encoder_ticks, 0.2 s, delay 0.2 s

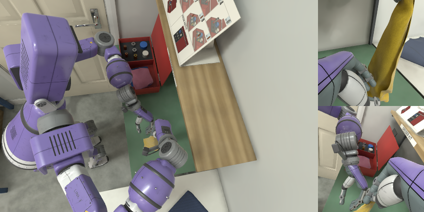R joints 12 110 26 111 141 -67 -33, 393 -252 323, -18 11 -98, 50 86 0, 0, tips 10 54 120, 20 40 121, 3 59 130, -13 47 121. L joints 102 17 -91 114 49 -48 93, 379 -195 153, -35 -53 -77, -88 47 7, 21, tips 15 -29 125, 21 -65 126, 4 -64 125, -12 -65 122. Torso joints 422. Base. Camera 259 -389 1113, 24 28 -93, 89 -43 11
2180,3295,2342,3309,3656,1291,1667,0,10,54,120,20,40,121,3,59,130,-13,47,121,3209,2247,1013,3340,2603,1504,3104,21,15,-29,125,21,-65,126,4,-64,125,-12,-65,122,422,0,0,2048

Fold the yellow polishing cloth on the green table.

2180,3296,2342,3309,3656,1291,1667,0,17,61,118,19,37,119,4,43,123,-13,47,121,3161,2238,1027,3351,2529,1498,3160,21,15,-29,125,21,-65,126,4,-64,125,-12,-66,122,422,0,0,2048
